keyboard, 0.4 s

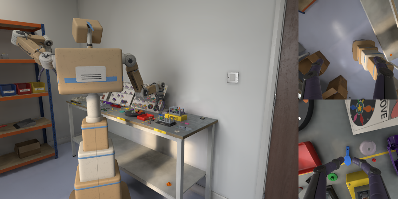R 102 444 1789, 0 100 0, 89 0 46, 19, tips 0 -18 146, 0 18 147. L -843 121 1623, 0 100 0, 96 0 27, 126, tips 0 75 146, 0 -74 147. Base. Camera 501, 0 19 98, 100 1 0

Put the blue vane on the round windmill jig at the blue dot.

R> a1 f13 x1
